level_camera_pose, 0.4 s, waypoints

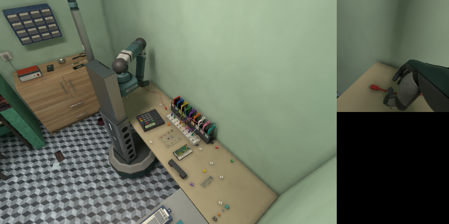R -241 1208 1531, -30 85 43, 81 -1 58, 12, tips 17 28 107, 17 66 108, 7 44 74. Base. Camera 1249, 1 73 69, 100 -1 0
R440802633470585543581499558012t500500500i500500500m500500500 B500500500

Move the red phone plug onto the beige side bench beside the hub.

R436803636468583546581500558012t500499500
